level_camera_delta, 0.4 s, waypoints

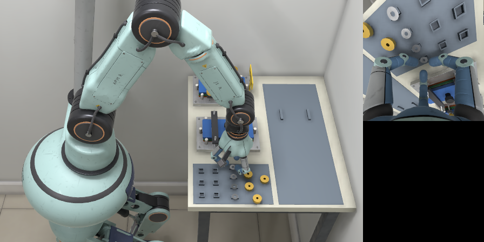R 148 1181 824, 0 100 0, -50 0 87, 25, tips 0 -20 132, 18 10 133, -18 10 132. Base. Camera 1209, 0 77 64, 100 1 0

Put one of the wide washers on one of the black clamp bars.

R500522503500500500501t500500500i500500500m500500500 B500500500
